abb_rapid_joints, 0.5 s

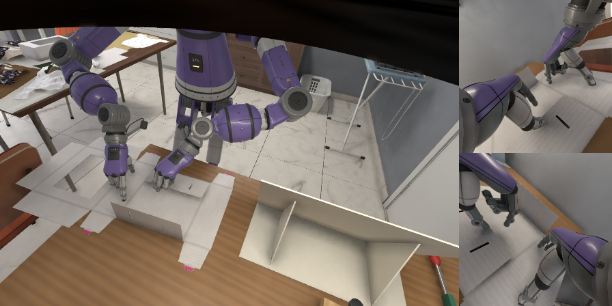R joints 60 43 -79 104 21 -50 60, 452 -92 11, -2 7 -100, 95 30 1, 73, tips 15 -14 122, 15 104 124, 6 43 75, -10 40 66. L joints 58 40 -82 108 4 -45 69, 440 26 31, 15 -19 -97, -89 39 -22, 16, tips 15 -25 124, 16 -68 125, 6 -44 74, -10 -40 66. Torso joints 493. Base. Camera 874 281 607, -75 -10 -66, -21 97 10
T_ROB_R: MoveAbsJ [60.1,43.0,-78.9,103.9,21.5,-50.4,59.5], vmax, fine, tool0;
T_ROB_R: g_MoveTo 72.6;
T_ROB_R: Set_thumb [15.3,-13.8,121.8];
T_ROB_R: Set_index [15.2,104.1,123.8];
T_ROB_R: Set_middle [5.8,43.5,74.7];
T_ROB_R: Set_ring [-10.2,39.9,66.4];
T_ROB_L: MoveAbsJ [57.7,40.2,-81.7,108.2,3.5,-44.8,69.4], vmax, fine, tool0;
T_ROB_L: g_MoveTo 15.7;
T_ROB_L: Set_thumb [15.1,-24.9,124.4];
T_ROB_L: Set_index [15.6,-67.6,125.3];
T_ROB_L: Set_middle [6.1,-43.6,74.1];
T_ROB_L: Set_ring [-9.8,-40.4,66.0];
Set_torso [492.6];
Set_base [0.0,0.0,0.0];

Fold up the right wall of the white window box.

T_ROB_R: MoveAbsJ [58.8,42.8,-79.2,102.9,19.8,-49.2,60.2], vmax, fine, tool0;
T_ROB_R: g_MoveTo 58.1;
T_ROB_R: Set_thumb [18.6,-7.1,123.4];
T_ROB_R: Set_index [16.1,91.7,126.7];
T_ROB_R: Set_middle [5.8,43.5,74.6];
T_ROB_R: Set_ring [-10.2,39.9,66.3];
T_ROB_L: MoveAbsJ [61.5,41.3,-82.2,112.8,11.2,-50.3,66.6], vmax, fine, tool0;
T_ROB_L: g_MoveTo 14.9;
T_ROB_L: Set_thumb [15.0,-25.2,124.9];
T_ROB_L: Set_index [15.3,-68.0,125.6];
T_ROB_L: Set_middle [6.0,-43.6,74.1];
T_ROB_L: Set_ring [-9.8,-40.4,66.1];
Set_torso [491.4];
Set_base [0.2,0.0,0.0];
